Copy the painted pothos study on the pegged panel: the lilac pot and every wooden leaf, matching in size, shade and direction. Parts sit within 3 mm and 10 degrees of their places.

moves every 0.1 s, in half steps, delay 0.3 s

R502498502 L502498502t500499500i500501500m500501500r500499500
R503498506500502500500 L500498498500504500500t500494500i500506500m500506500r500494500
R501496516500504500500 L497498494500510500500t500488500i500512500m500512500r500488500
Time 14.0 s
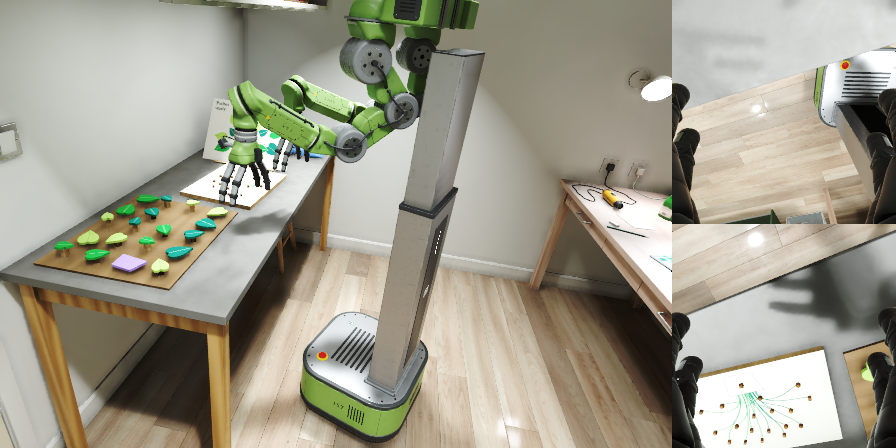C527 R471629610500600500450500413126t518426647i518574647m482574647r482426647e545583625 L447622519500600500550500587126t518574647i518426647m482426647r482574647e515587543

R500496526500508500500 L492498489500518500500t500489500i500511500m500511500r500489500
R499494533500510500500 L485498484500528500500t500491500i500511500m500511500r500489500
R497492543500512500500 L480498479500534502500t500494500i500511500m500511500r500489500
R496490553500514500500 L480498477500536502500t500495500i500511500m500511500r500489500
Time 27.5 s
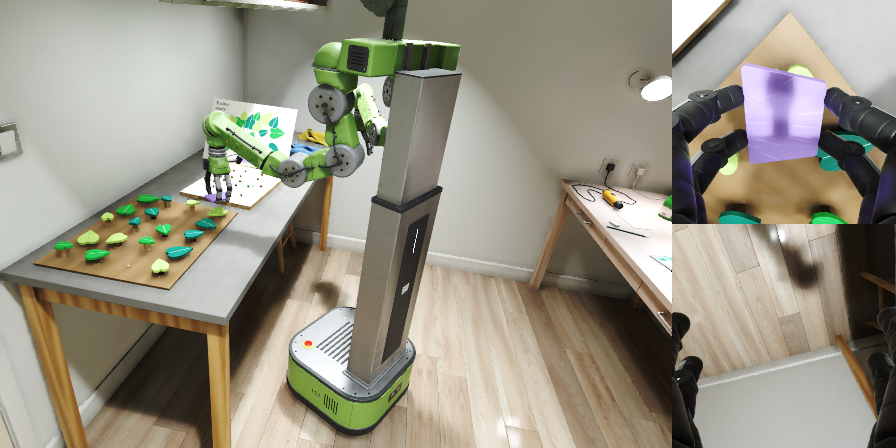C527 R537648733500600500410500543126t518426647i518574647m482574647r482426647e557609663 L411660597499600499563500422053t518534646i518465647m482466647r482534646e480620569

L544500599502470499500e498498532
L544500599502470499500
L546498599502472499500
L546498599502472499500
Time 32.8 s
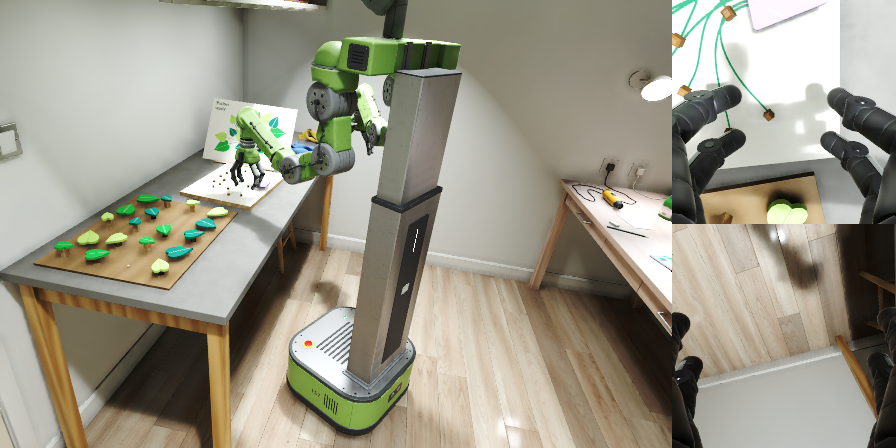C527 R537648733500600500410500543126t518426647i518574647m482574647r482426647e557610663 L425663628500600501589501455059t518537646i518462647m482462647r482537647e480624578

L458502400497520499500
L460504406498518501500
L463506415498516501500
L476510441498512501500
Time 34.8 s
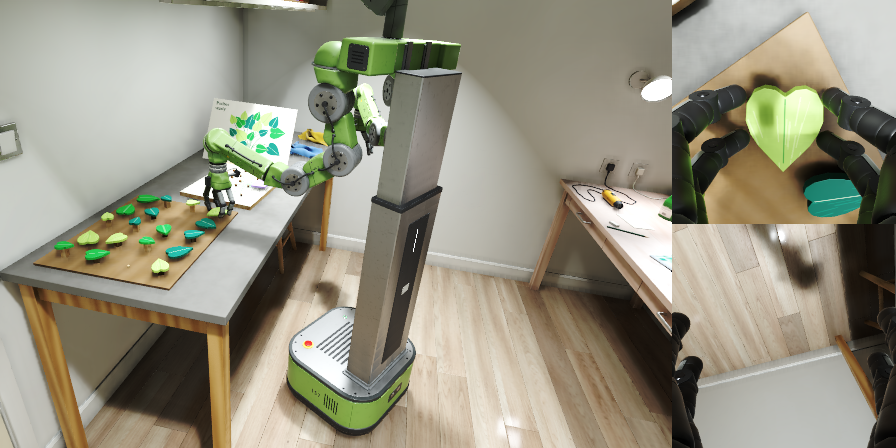C527 R537648733500600500410500543126t518426647i518574647m482574647r482426647e557610663 L409674591500600500572500431050t518533646i518467647m482467647r482533647e481628567

hold
hold
L502492499
L502480499
L503462503
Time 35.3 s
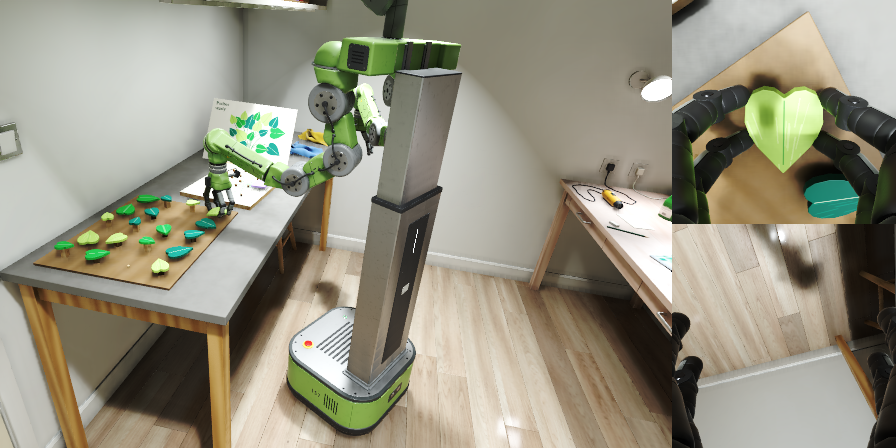C527 R537648733500600500410500543126t518426647i518574647m482574647r482426647e557610663 L410674591500600500572500431047t518532646i518468647m482470646r482530646e481628567

L502448512500502500500
L503446539500506500500
L505456566500510500500
L506472587500514500500
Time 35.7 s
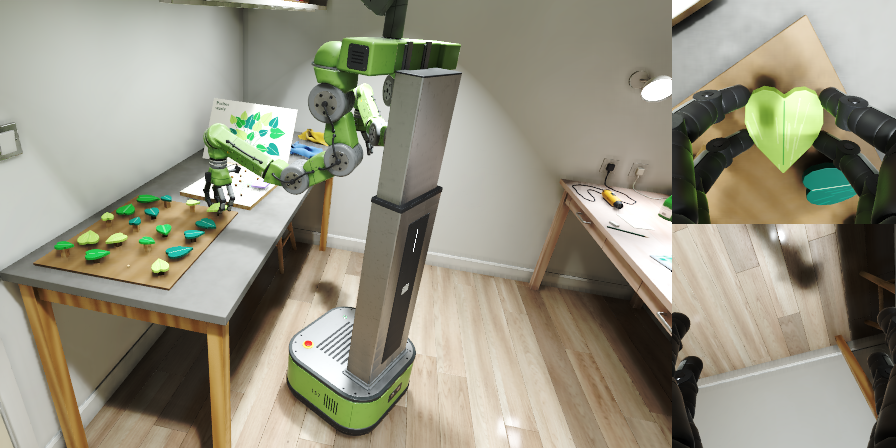C527 R537648733500600500410500543126t518426647i518574647m482574647r482426647e557610663 L410667593500600500572500430047t518532646i518469647m482470646r482530646e480625567

L506486599500514500500
L507496603502514499500
L508498605502516499500
L507498603502516499500
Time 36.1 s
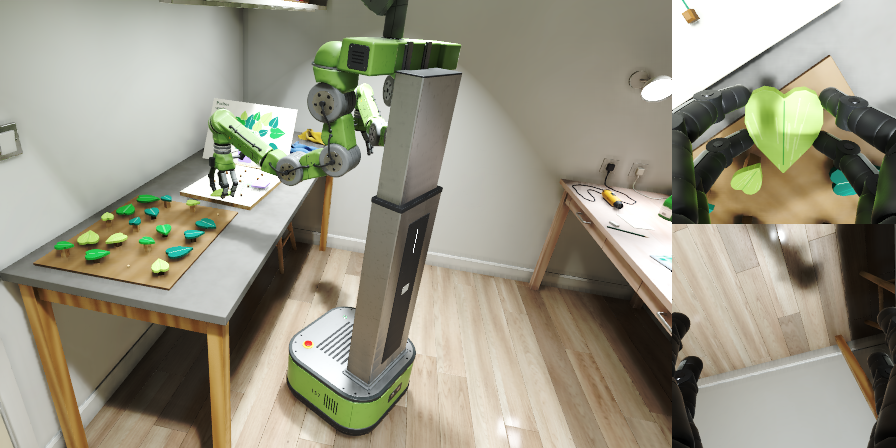C527 R537648733500600500410500543126t518426647i518574647m482574647r482426647e557610663 L411661610500600499565500424047t518532646i518469647m482470646r482530646e475621574

L507498603503516501500
L507498603503514501500
L508502601503514501500
L507512590503514501500
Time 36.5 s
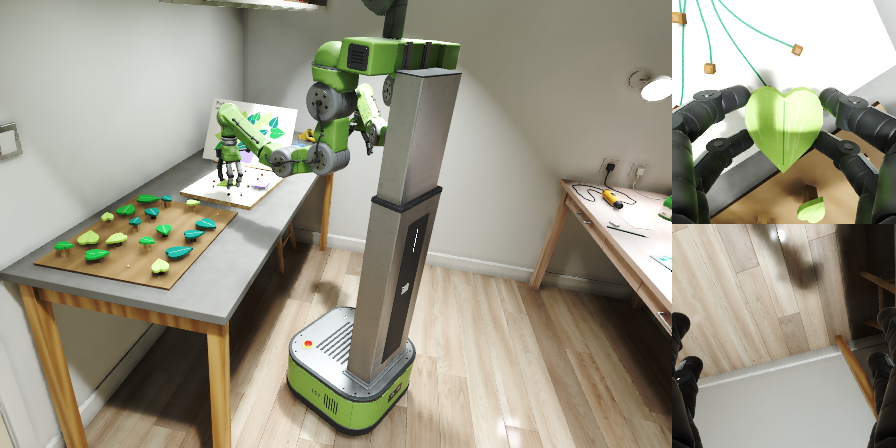C527 R537648733500600500410500543126t518426647i518574647m482574647r482426647e557610663 L412661632500600499556499417047t518532646i518469647m482470646r482530646e469619586

L506522574503512501500
L503526546
L502524518
L501514502
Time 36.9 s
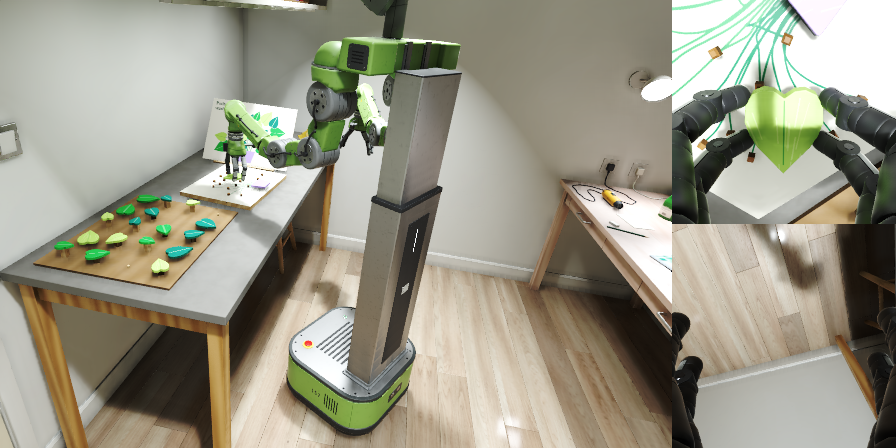C527 R537648733500600500410500543126t518426647i518574647m482574647r482426647e557610663 L413663652500600499548499412047t518532646i518469647m482470646r482530646e465616598

L499504496502502499500
L501500496502502499500
hold
hold
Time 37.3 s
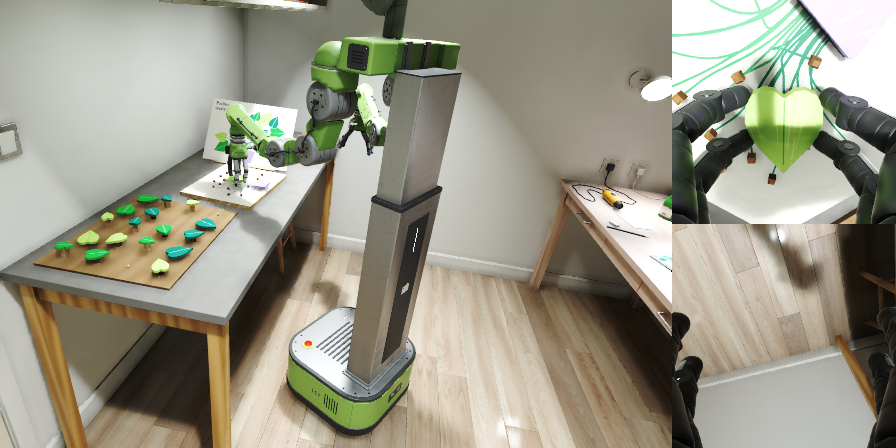C527 R537648733500600500410500543126t518426647i518574647m482574647r482426647e557610663 L413667655500600500547500412047t518532646i518469647m482470646r482530646e465617599

L497504499
L497510499
L499510498
L501508497
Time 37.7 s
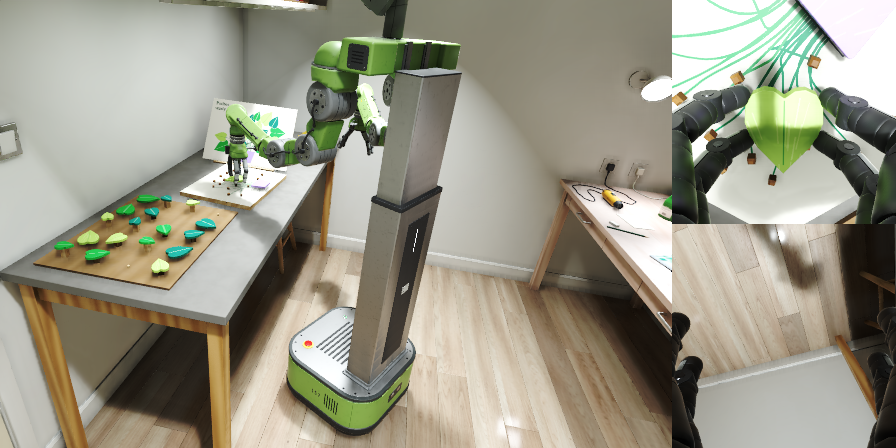C527 R537648733500600500410500543126t518426647i518574647m482574647r482426647e557610663 L413667655500600500547500411047t518532646i518469647m482470646r482530646e465618599

L501508497
L499508498
L499510498
L499510498
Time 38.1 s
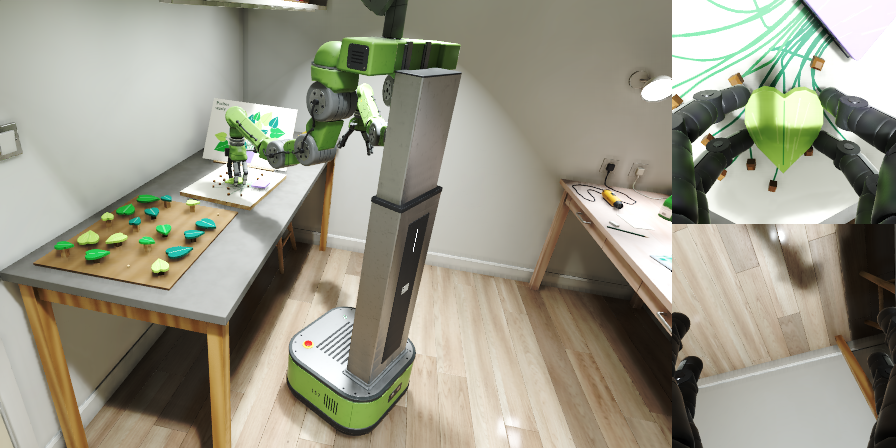C527 R537648733500600500410500543126t518426647i518574647m482574647r482426647e557610663 L413670655500600500547500411047t518532646i518469647m482470646r482530646e465619599

L501508497
hold
hold
hold
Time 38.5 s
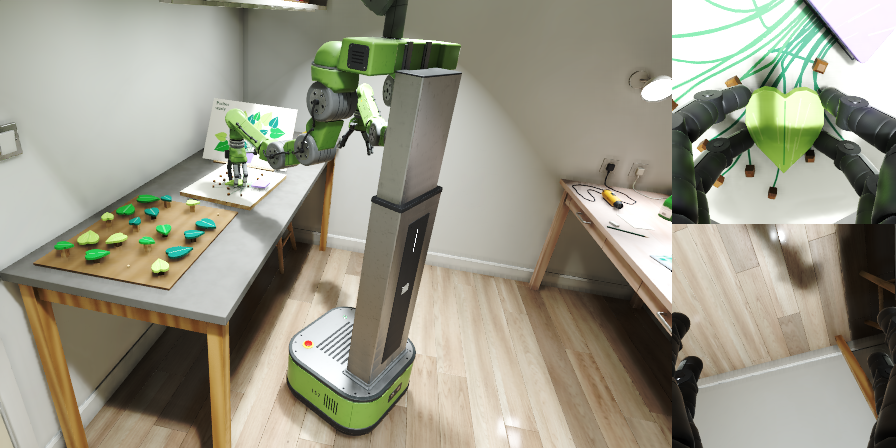C527 R537648733500600500410500543126t518426647i518574647m482574647r482426647e557610663 L413671655500600500547500411046t518532646i518469646m482470646r482531646e465619599

L499500498t500499500i500501500m500501500r500498500
L499498498t500499500i500500501m500500501r500499500
Lt500501500i500499500m500499500r500501500
Lt500502500i500498500m500498500r500502500
L501498497t500503500i500497500m500497500r500502500
L501496497r500502500
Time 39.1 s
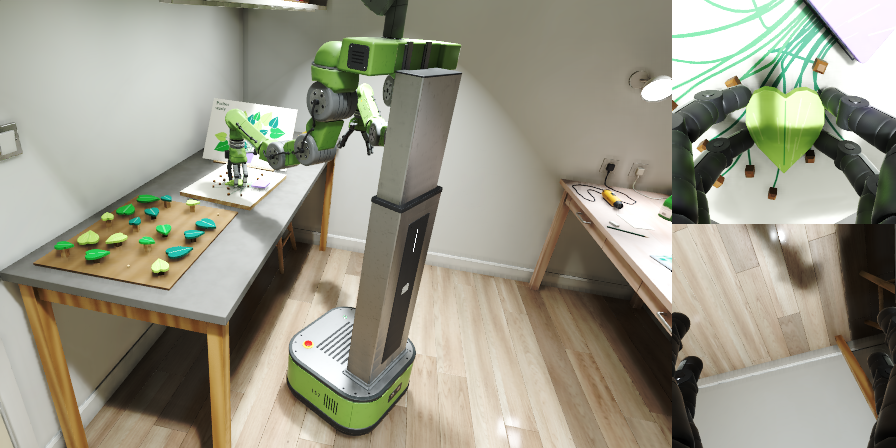C527 R537648733500600500410500543126t518426647i518574647m482574647r482426647e557610663 L413671655500600500546500411047t519533646i518469646m482469647r482531646e465619599

L501490497t500501500i500496500
L501480496500502500500i500495500m500498500r500502500
L499470484500506500500t500501500m500496500r500503500
L497464465500510500500
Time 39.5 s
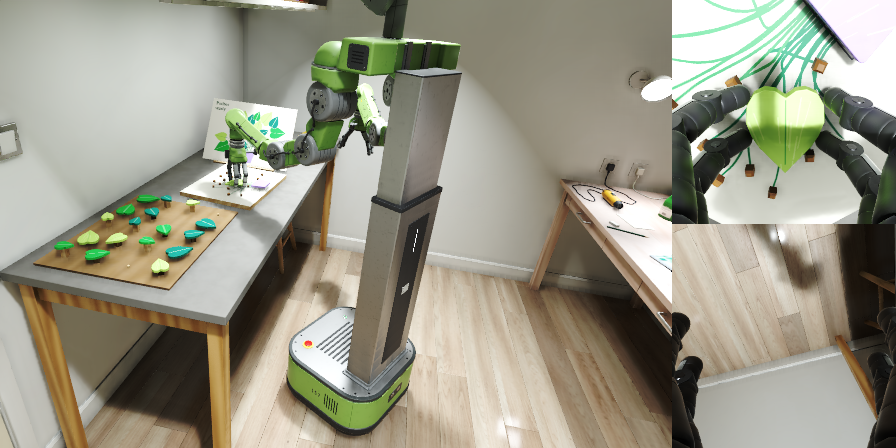C527 R537648733500600500410500543126t518426647i518574647m482574647r482426647e557610663 L413671655500600500547500411052t519535646i518468646m482467647r482534646e465619599

L492470433500520500500r500502500
L489480405500532500500t500501500
L488492388497538499500
L487498386497538499500
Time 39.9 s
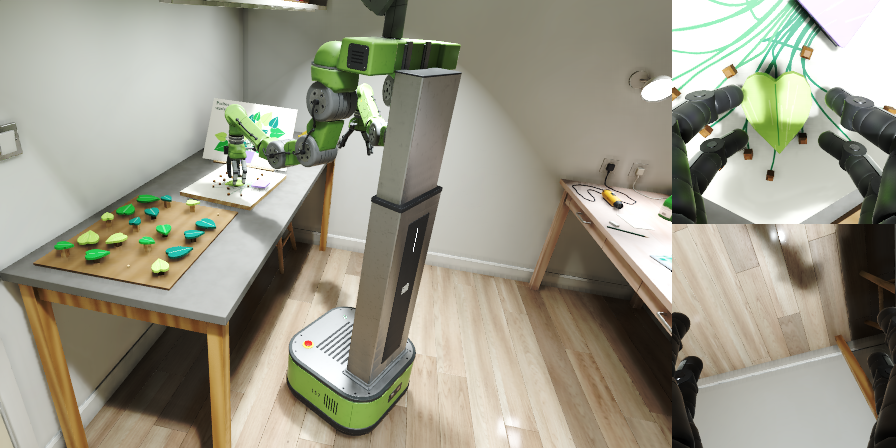C527 R537648733500600500410500543126t518426647i518574647m482574647r482426647e557610663 L412665650500600501541501409056t519536646i518464646m482464647r482536646e466618594

L485502385497538499500
L485502385498538501500
L486500384498538501500
L487500386497538499500
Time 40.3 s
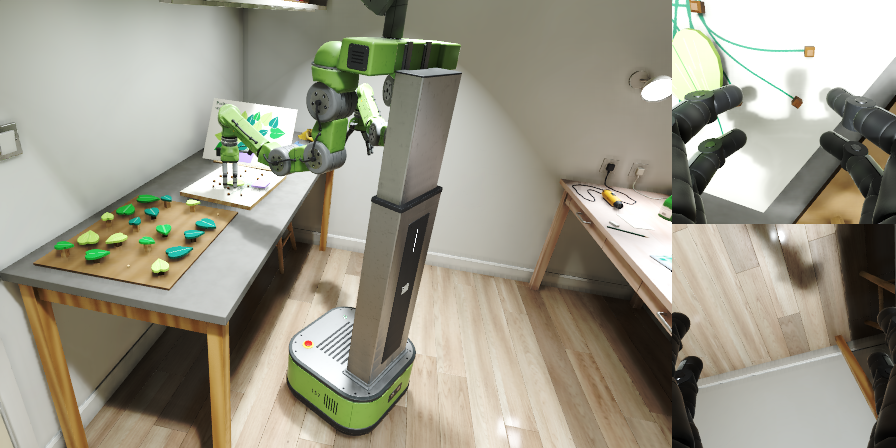C527 R537648733500600500410500543126t518426647i518574647m482574647r482426647e557610663 L410663627500600501516501401057t519537646i518463646m482463647r482537646e470620581

L487500386497538499500
L487502386497538499500
L486502384498538501500
L486502384498538501500
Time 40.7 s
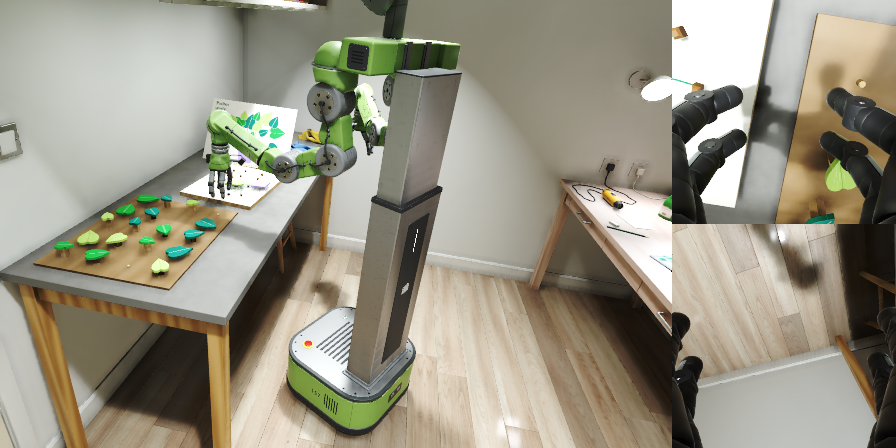C527 R537648733500600500410500543126t518426647i518574647m482574647r482426647e557610663 L406663604500600501488501401057t519537646i518463646m482463647r482537646e475620571

L487502393498536501500
L489504405498532501500
Re500502500 L491510429497524499500e501486485
L496512457497514499500
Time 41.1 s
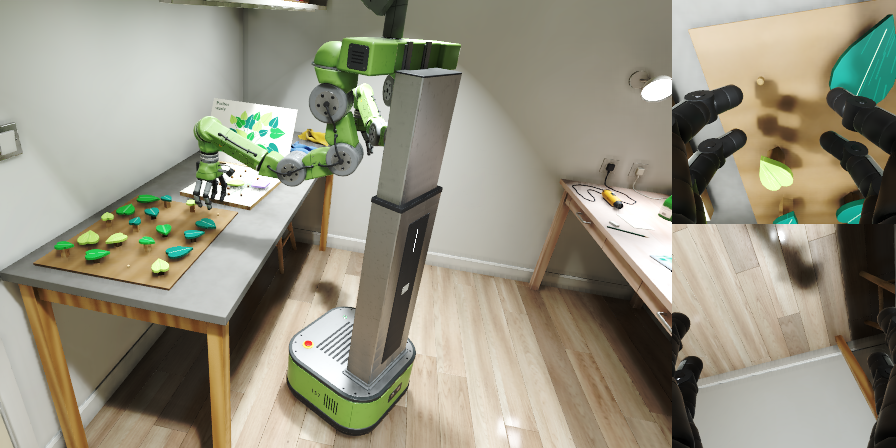C527 R537648733500600500410500543126t518426647i518574647m482574647r482426647e557610663 L404663580500600501461501408057t519537646i518463646m482463647r482537646e477618564

L500506481498506501500
hold
hold
hold
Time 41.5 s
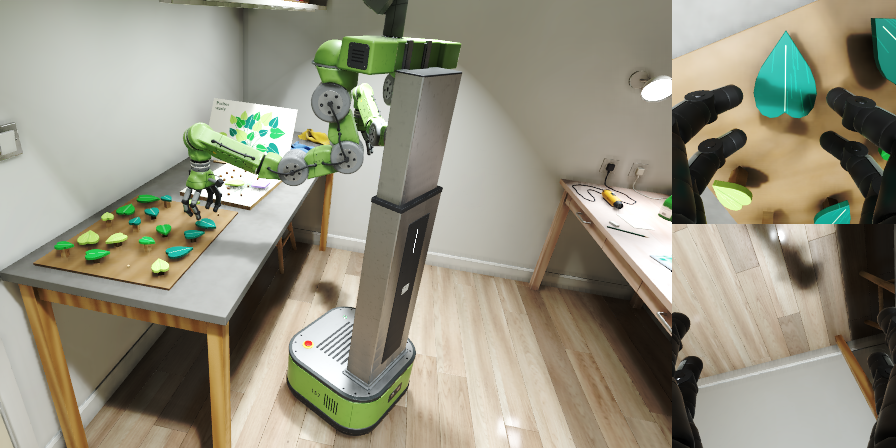C527 R537648733500600500410500543126t518426647i518574647m482574647r482426647e557610663 L402665567500600501448501415057t519537646i518463646m482463647r482537646e477617561

L499500498
hold
L504506499
L509520501500496500500
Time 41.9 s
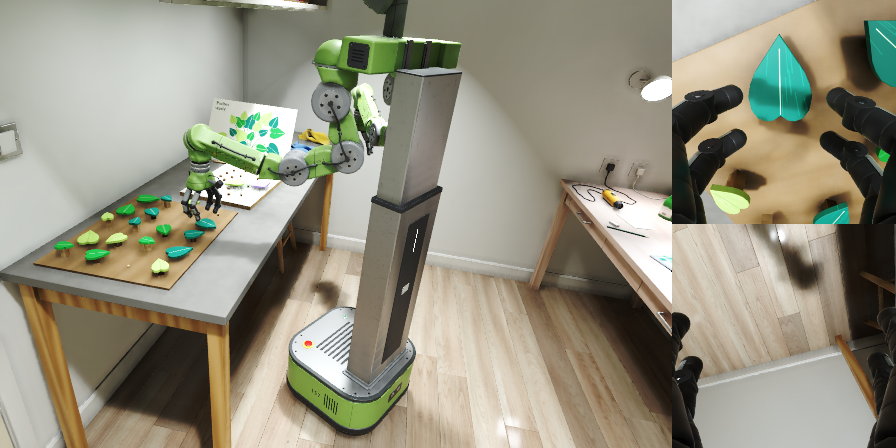C527 R537648733500600500410500543126t518426647i518574647m482574647r482426647e557610663 L402665567500600500447500415057t519537646i518463646m482463647r482537646e477617561

L509532501500494500500
L506538500
L502532499t500496500i500505500m500505500r500495500
L501520497
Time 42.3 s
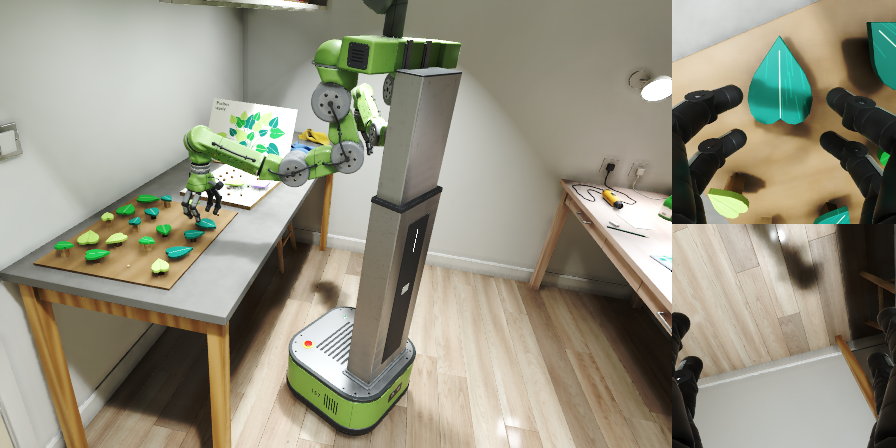C527 R537648733500600500410500543126t518426647i518574647m482574647r482426647e557610663 L403668567500600500449500414057t519537646i518463646m482463647r482537646e479619561

L501508497t500496500m500505500r500495500
L502504499t500496500i500505500m500505500r500495500
Lt500496500
L502498499t500499500i500502500r500498500
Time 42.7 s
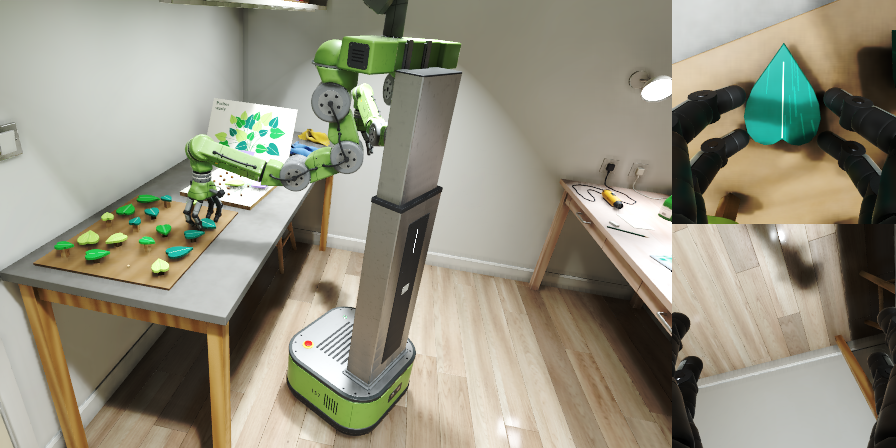C527 R537648733500600500410500543126t518426647i518574647m482574647r482426647e557610663 L403674567500600500450500414050t519534646i518467646m482467647r482533646e479621561

Lt500498500i500504499m500505499r500495499
hold
L501494497
L501488497m500504499
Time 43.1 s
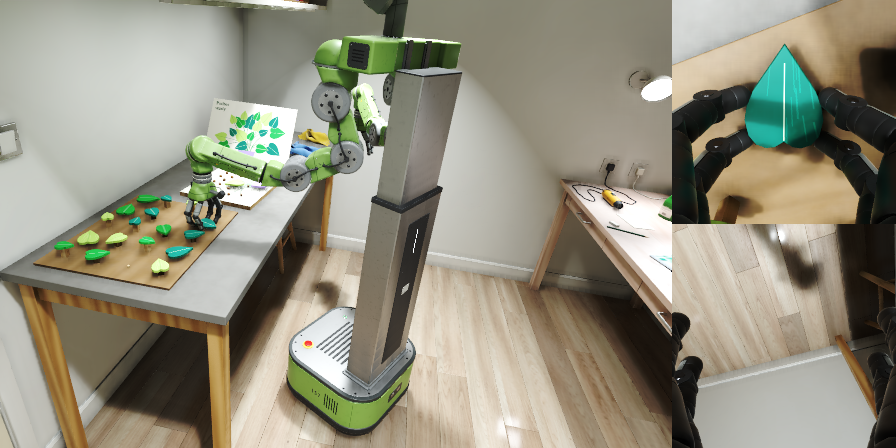C527 R537648733500600500410500543126t518426647i518574647m482574647r482426647e557610663 L403674567500600500450500414046t519531646i518469646m482469647r482531647e479621561

L501472502
L503452508500498500500
L510442528500490500500
L515448558500482500500
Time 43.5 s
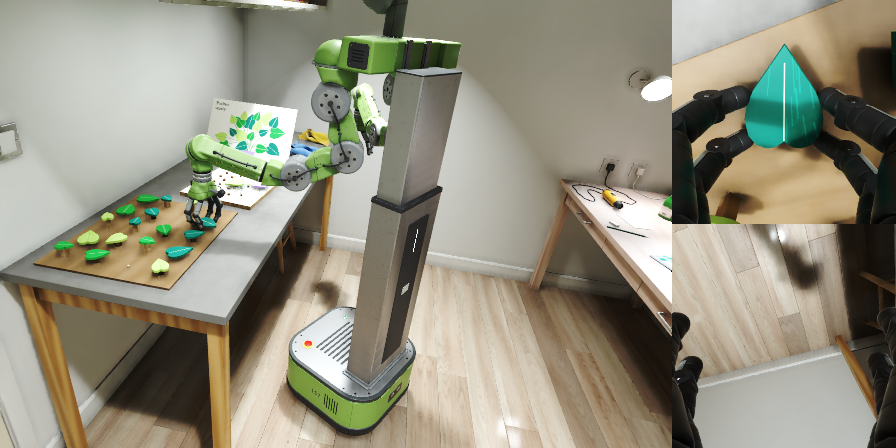C527 R537648733500600500410500543126t518426647i518574647m482574647r482426647e557610663 L403671567500600500450500414046t519531646i518469646m482469646r482531646e479620561

L522464583500474500500
L525482599501470497500
L527496605501468497500
L525498606502468499500
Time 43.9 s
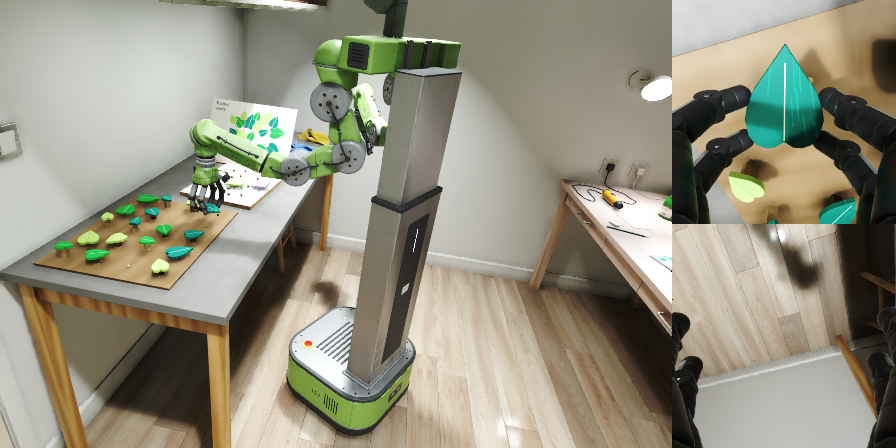C527 R537648733500600500410500543126t518426647i518574647m482574647r482426647e557610663 L406661578499600500461499408046t519531646i518469646m482470646r482531646e480617564

L527500605502468499500
L527500605502468499500
L527500605502468499500
L527498605503468501500
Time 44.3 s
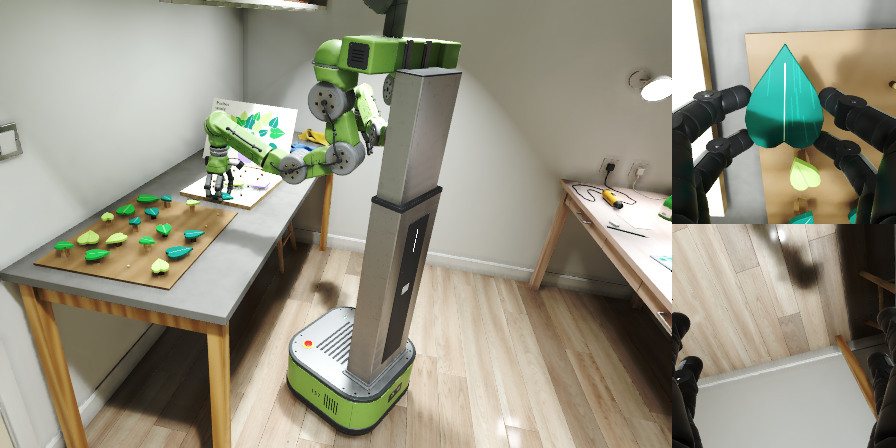C527 R537648733500600500410500543126t518426647i518574647m482574647r482426647e557610663 L411661601500600499483499401046t519531646i518469646m482470646r482531646e478619570

L527498605503466501500
L527498605502466499500
L525498606502468499500e481496555
L525498606502468499500e484490558
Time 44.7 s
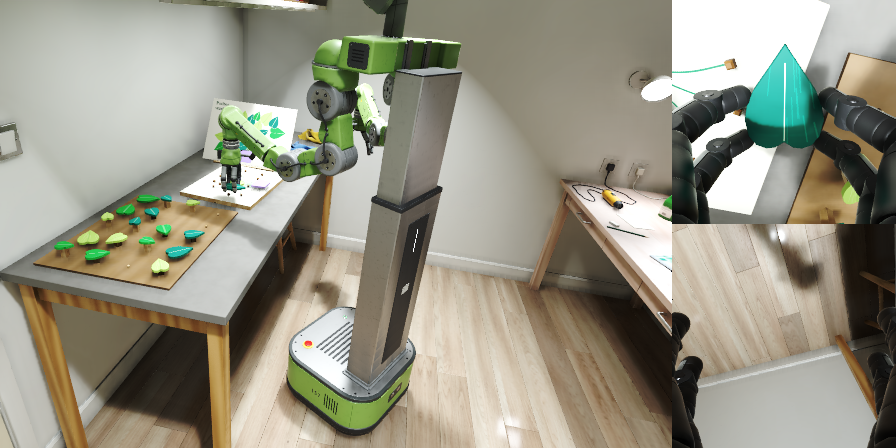C527 R537648733500600500410500543126t518426647i518574647m482574647r482426647e557610663 L416661624500600499508499400046t519531646i518469646m482470646r482531646e475620579

L527498605503468501500
L526498603503468501500
L524498604504468501500
L525498606504468501500
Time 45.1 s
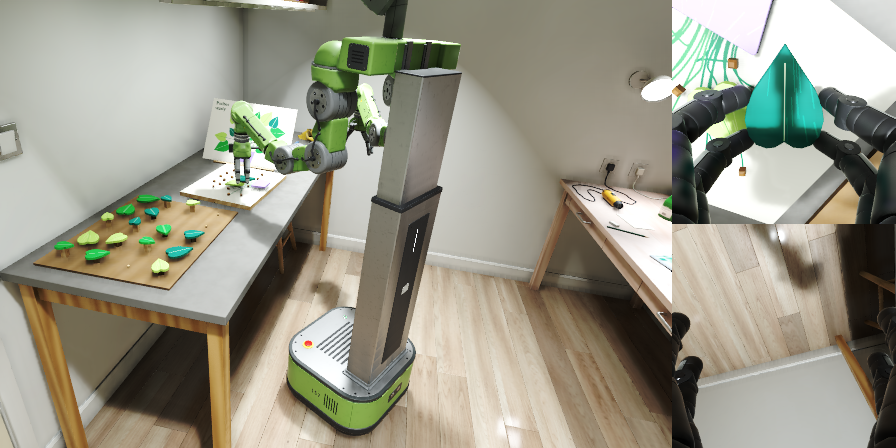C527 R537648733500600500410500543126t518426647i518574647m482574647r482426647e557610663 L422661647500600499531499405046t519531646i518469646m482470646r482531646e472619592

L524498604503468501500
L524498604503468501500
L525504599503468501500
L522516590504472501500
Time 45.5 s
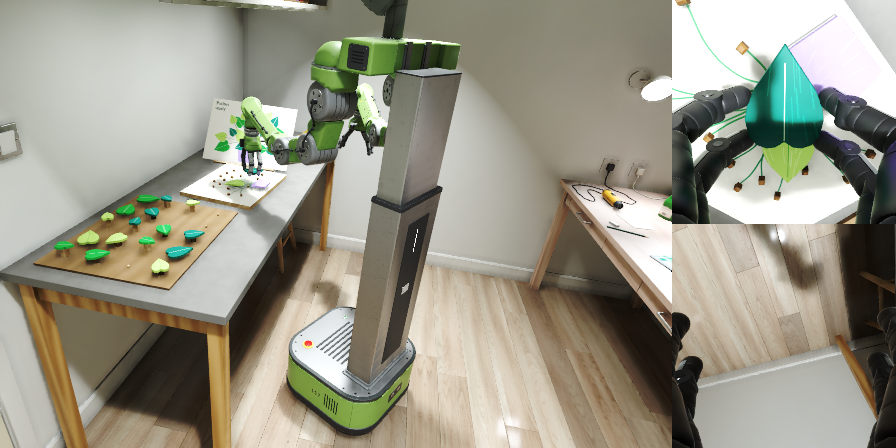C527 R537648733500600500410500543126t518426647i518574647m482574647r482426647e557610663 L427661669500600499553499415046t519531646i518469646m482470646r482531646e469615607

L515524564504480501500
L507526534504488501500
L501520510
hold
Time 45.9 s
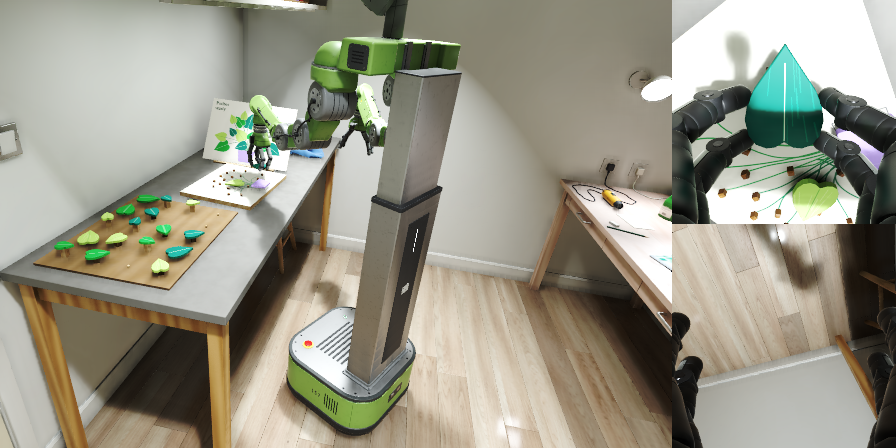C527 R537648734500600500410500543126t518426647i518574647m482574647r482426647e557610663 L432664688500600498569499427046t519531646i518469646m482470646r482531646e468607621

L499500496
hold
hold
L499502496500502500500
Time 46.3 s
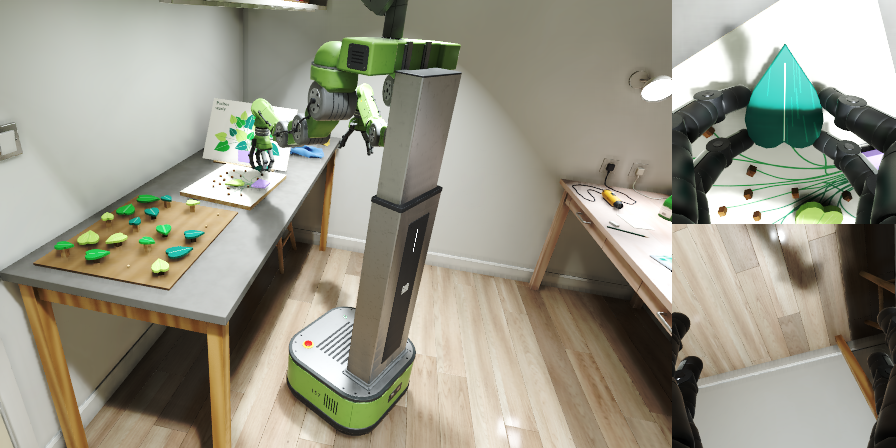C527 R537648733500600500410500543126t518426647i518574647m482574647r482426647e557610663 L432667690500600500570500429046t519531646i518469646m482470646r482531646e468607622

L499508496500504500500
L499508496
L499508496
L499508496
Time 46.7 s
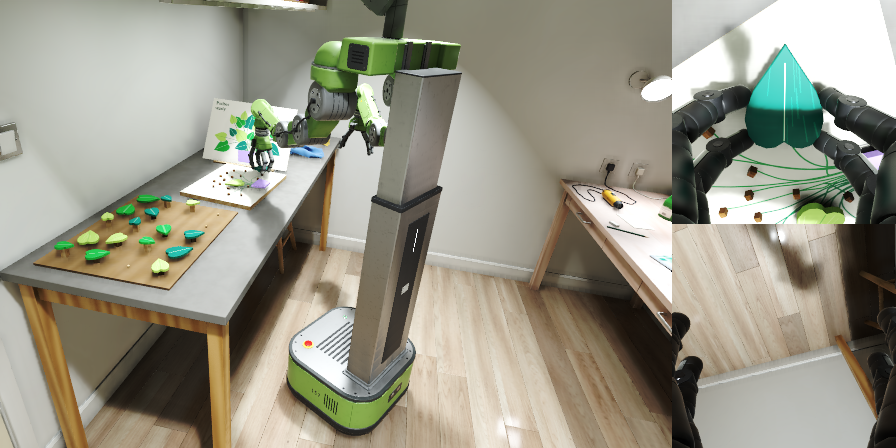C527 R537648733500600500410500543126t518426647i518574647m482574647r482426647e557610663 L432668690500600500569500428046t519531646i518469646m482470646r482531646e468607622

L501508496
L501510497
L501514497
hold
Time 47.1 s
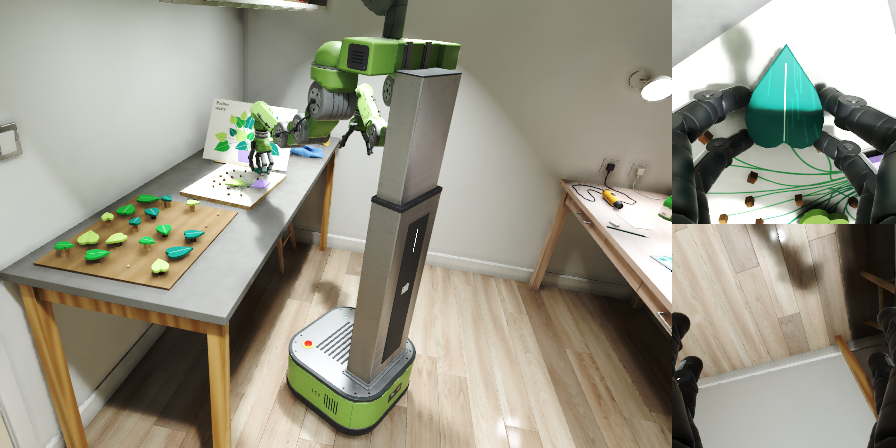C527 R537648733500600500410500543126t518426647i518574647m482574647r482426647e557610663 L431670690500600500569500428045t519531647i518470646m482470646r482531646e468608622

hold
hold
Li500502500m500502500r500496499
L501496496t500499500i500501500m500501500r500499500
